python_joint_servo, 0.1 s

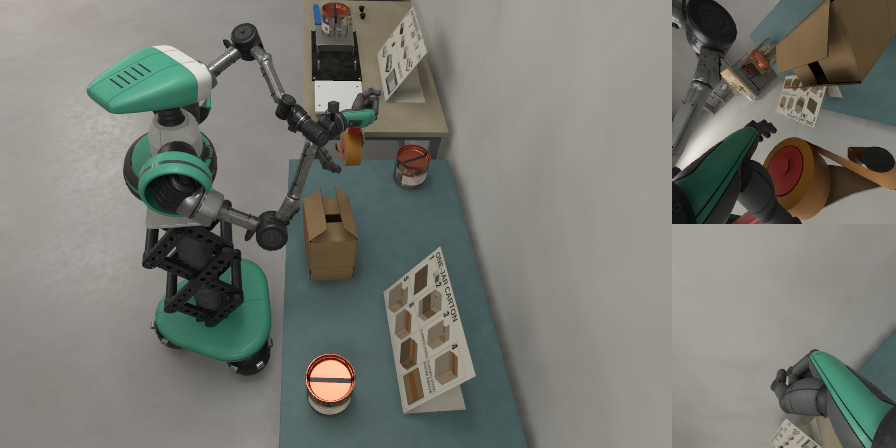R joints 56 13 -13 108 32 -62 116, 596 -67 1415, 43 87 24, 89 -37 -26, 0, tips 35 65 102, 21 42 63, 5 41 64, -10 37 61, -22 35 59. L joints 116 35 -106 117 35 -30 -28, 524 -73 1217, 97 -22 -9, 23 88 41, 96, tips 15 33 109, 21 -126 110, 4 -127 112, -13 -127 107, -30 -122 87. Torso joints 325. Base. Camera 265 -1183 2209, 14 62 -77, 98 -17 4
right.servo_j([0.984, 0.221, -0.229, 1.879, 0.561, -1.080, 2.023])
right.gripper.move(0.000)
right.move_thumb(0.035, 0.065, 0.102)
right.move_index(0.021, 0.042, 0.063)
right.move_middle(0.005, 0.041, 0.064)
right.move_ring(-0.010, 0.037, 0.061)
right.move_little(-0.022, 0.035, 0.059)
left.servo_j([2.032, 0.616, -1.850, 2.049, 0.612, -0.528, -0.491])
left.gripper.move(0.096)
left.move_thumb(0.015, 0.033, 0.109)
left.move_index(0.021, -0.126, 0.110)
left.move_middle(0.004, -0.127, 0.112)
left.move_ring(-0.013, -0.127, 0.107)
left.move_little(-0.030, -0.122, 0.087)
torso.move(0.325)
base.move(0.000, 0.000, 0.000)

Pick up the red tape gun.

right.servo_j([0.989, 0.221, -0.229, 1.879, 0.561, -1.090, 2.027])
right.move_thumb(0.034, 0.067, 0.101)
right.move_index(0.021, 0.043, 0.064)
right.move_middle(0.005, 0.040, 0.064)
right.move_ring(-0.011, 0.043, 0.052)
right.move_little(-0.022, 0.039, 0.045)
left.servo_j([2.030, 0.661, -1.814, 2.192, 0.579, -0.633, -0.444])
left.move_middle(0.004, -0.127, 0.111)
left.move_little(-0.029, -0.122, 0.087)
